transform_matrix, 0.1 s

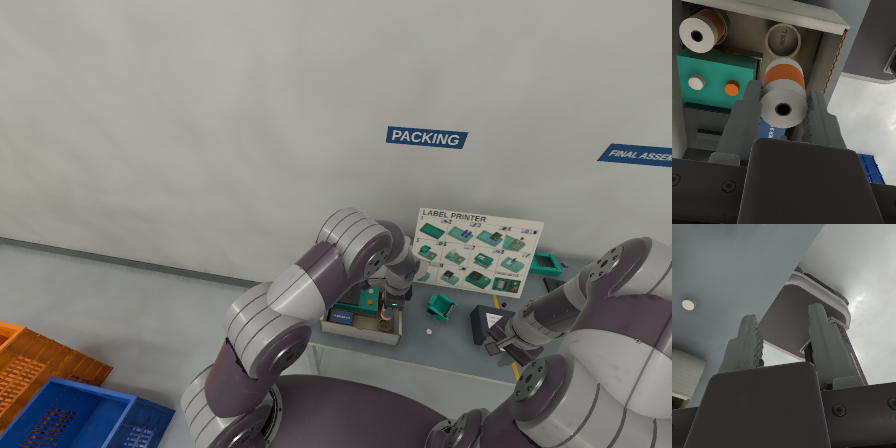R 320 -361 158, 1 1 -100, -73 -68 -1, 39. L 399 -78 158, 0 0 -100, -100 -1 0, 35. Base. Camera 22 11 868, 69 14 -71, 19 -98 0
right matrix: 0.683 -0.730 0.007 0.320 -0.730 -0.683 0.012 -0.361 -0.004 -0.014 -1.000 0.158; gripper: 0.039
left matrix: 0.015 -1.000 -0.002 0.399 -1.000 -0.015 0.003 -0.078 -0.003 0.002 -1.000 0.158; gripper: 0.035
base: 0.000 0.000 0.000

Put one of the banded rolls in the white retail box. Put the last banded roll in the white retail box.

right matrix: 0.661 -0.750 0.001 0.316 -0.750 -0.661 0.001 -0.368 0.000 -0.001 -1.000 0.159
left matrix: 0.003 -1.000 0.000 0.402 -1.000 -0.003 -0.007 -0.084 0.007 0.000 -1.000 0.157; gripper: 0.033
